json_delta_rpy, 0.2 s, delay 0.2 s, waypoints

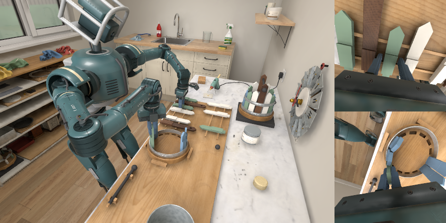R 346 -114 995, 0 0 -100, 78 62 0, 7. L 348 320 895, 0 0 -100, 0 -100 0, 43. Base. Camera 637 -705 1501, -30 80 -53, 93 36 2

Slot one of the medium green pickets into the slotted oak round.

{"right": {"position": {"x": -0.2, "y": 0.6, "z": -6.7}, "rotation": {"roll": 0.0, "pitch": 0.0, "yaw": -0.4}, "grip": 0.16}, "left": {"position": {"x": 0.1, "y": 0.1, "z": 0.3}, "rotation": {"roll": 0.0, "pitch": 0.0, "yaw": 0.3}, "grip": 0.19}, "base": {"forward": -0.5, "left": 0.1, "turn_left": 0.0}}
